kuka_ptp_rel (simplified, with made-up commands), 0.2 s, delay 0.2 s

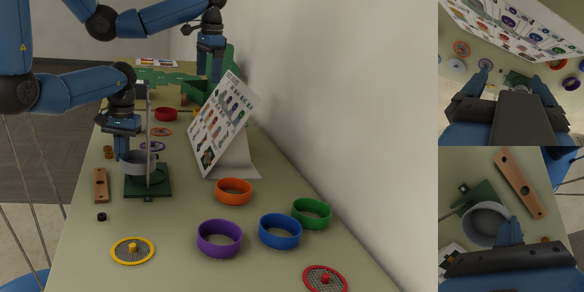R joints -41 -9 100 0 -91 -14, 307 -19 76, 0 0 -100, -82 58 0, 4. L joints -17 33 81 0 -114 17, 588 58 282, 0 0 -100, 0 -100 0, 94. Torso joints 791. Base. Camera 104 -940 513, 44 81 -38, 89 -44 9

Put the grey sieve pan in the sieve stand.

R: PTP_REL {A1 0.04, A2 0.33, A3 -1.28, A4 -0.34, A5 1.14, A6 -0.87}
R: GRIP(0.0)
L: PTP_REL {A1 0.05, A2 -0.03, A3 0.06, A4 0.03, A5 -0.01, A6 -0.04}
